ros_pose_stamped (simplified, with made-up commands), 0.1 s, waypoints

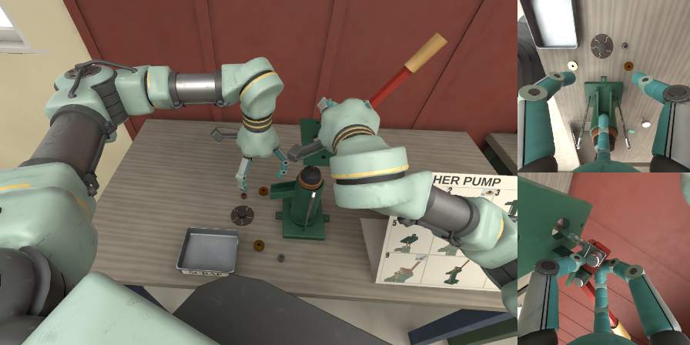R 540 83 392, 91 32 -26, 25 7 97, 13, tips 0 -33 148, 3 -2 143, -6 -2 142. L 479 225 199, 0 0 -100, 61 79 0, 92, tips 0 54 146, 47 -27 146, -46 -27 146. Base. Head 26 48. Camera 101 37 673, 60 29 -75, 44 -90 0
right_pose: {position: {x: 0.5405, y: 0.0827, z: 0.3923}, orientation: {x: 0.462, y: 0.644, z: 0.500, w: 0.349}}
right_gripper: {position: 0.0129}
right_thumb: {thumb_x: 0.0000, thumb_y: -0.0332, thumb_z: 0.1476}
right_index: {index_x: 0.0029, index_y: -0.0016, index_z: 0.1432}
right_middle: {middle_x: -0.0065, middle_y: -0.0021, middle_z: 0.1424}
left_pose: {position: {x: 0.4789, y: 0.2247, z: 0.1988}, orientation: {x: -0.324, y: -0.946, z: 0.000, w: 0.000}}
left_gripper: {position: 0.0918}
left_thumb: {thumb_x: 0.0000, thumb_y: 0.0540, thumb_z: 0.1460}
left_index: {index_x: 0.0469, index_y: -0.0269, index_z: 0.1463}
left_middle: {middle_x: -0.0462, middle_y: -0.0270, middle_z: 0.1463}
base: {forward: 0.0000, left: 0.0000, turn_left: 0.000}
head: {pan: 0.454, tilt: 0.837}

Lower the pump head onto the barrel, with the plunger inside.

right_pose: {position: {x: 0.5398, y: 0.0827, z: 0.4016}, orientation: {x: 0.458, y: 0.644, z: 0.499, w: 0.354}}
right_gripper: {position: 0.0260}
right_thumb: {thumb_x: 0.0000, thumb_y: 0.0052, thumb_z: 0.1285}
right_index: {index_x: -0.0263, index_y: -0.0154, index_z: 0.1142}
right_middle: {middle_x: 0.0235, middle_y: -0.0132, middle_z: 0.1165}
left_pose: {position: {x: 0.4782, y: 0.2254, z: 0.1986}, orientation: {x: -0.324, y: -0.946, z: -0.001, w: 0.000}}
left_gripper: {position: 0.0922}
left_thumb: {thumb_x: 0.0000, thumb_y: 0.0539, thumb_z: 0.1461}
left_index: {index_x: 0.0472, index_y: -0.0269, index_z: 0.1463}
left_middle: {middle_x: -0.0465, middle_y: -0.0273, middle_z: 0.1463}
base: {forward: 0.0002, left: 0.0003, turn_left: 0.001}
head: {pan: 0.460, tilt: 0.836}
